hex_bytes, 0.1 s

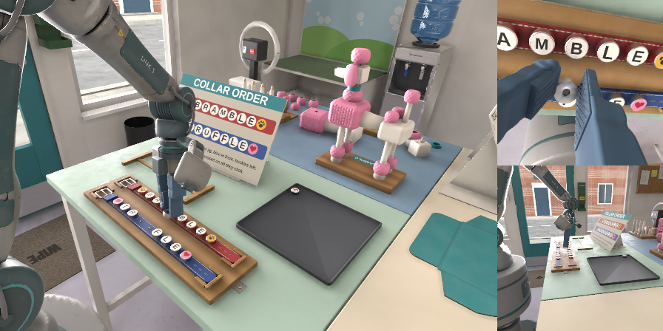R -150 484 619, 0 98 -22, 66 -16 -73, 20. Base. Camera 1370, 2 50 87, 100 -4 0

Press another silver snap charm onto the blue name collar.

8888718017FC8A491ADBE800800800
